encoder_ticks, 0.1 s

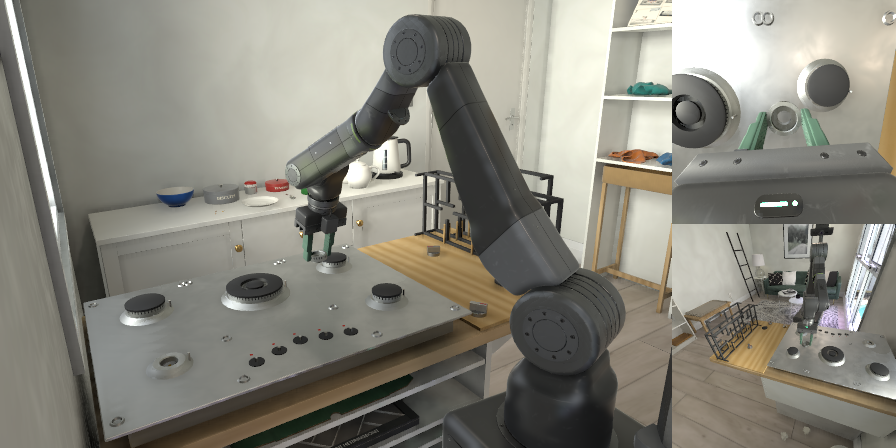R joints -21 40 78 -4 47 13, 640 144 113, 25 5 -97, 19 -98 0, 45. Torso joints 459. Base. Camera -372 528 519, 88 -38 -30, -40 -91 -4
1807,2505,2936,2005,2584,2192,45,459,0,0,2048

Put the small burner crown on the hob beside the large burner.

1746,2489,2967,1995,2572,2226,33,459,0,0,2048
